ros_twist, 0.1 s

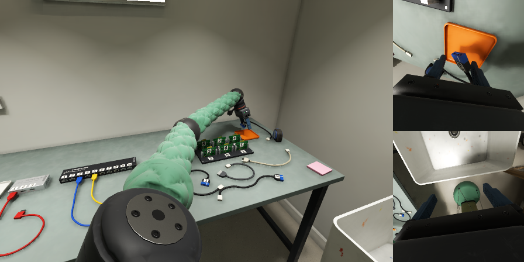R 641 21 319, 0 0 -100, 0 -100 0, 110. L 787 944 66, 28 -29 -91, 15 95 -26, 58. Head 68 26. Camera 98 91 558, 34 83 -44, 93 -38 -1

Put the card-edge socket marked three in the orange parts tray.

right_twist: {linear: {x: 0.000, y: -0.001, z: 0.000}, angular: {x: 0.00, y: 0.00, z: 0.00}}
right_gripper: {position: 0.110}
left_twist: {linear: {x: -0.035, y: 0.006, z: 0.073}, angular: {x: 0.98, y: -0.02, z: -0.40}}
left_gripper: {position: 0.058}
head: {pan: 0.00, tilt: 0.00}
